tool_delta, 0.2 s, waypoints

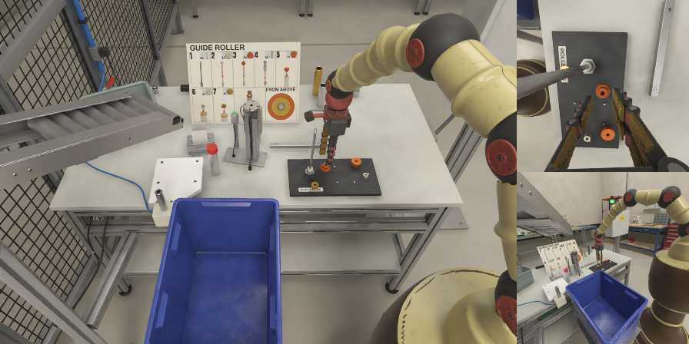R 221 892 854, 0 100 -2, -7 2 100, 37. Base. Camera 976, -1 75 66, 100 1 0

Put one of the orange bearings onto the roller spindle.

R497501506498500507500 B500500500
